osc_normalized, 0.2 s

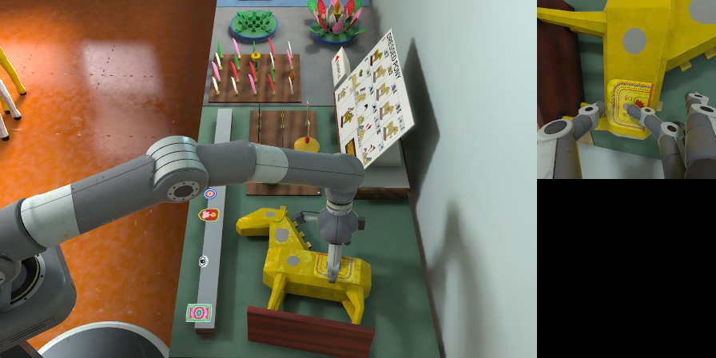R 745 -200 110, -14 -24 -96, 61 74 -28, 34, tips 0 -47 176, 30 103 174, 0 11 177, -30 94 176. Base. Camera 279 -698 1266, 31 55 -78, 87 -50 -1

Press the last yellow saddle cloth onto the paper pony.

[-0.002, 0.000, -0.017, 0.000, 0.000, 0.000, 0.49, 0.000, 0.000, 0.000, 0.000, 0.000, 0.000, 0.000, 0.006, 0.001, 0.000, 0.000, 0.000, 0.000, 0.000, 0.000]
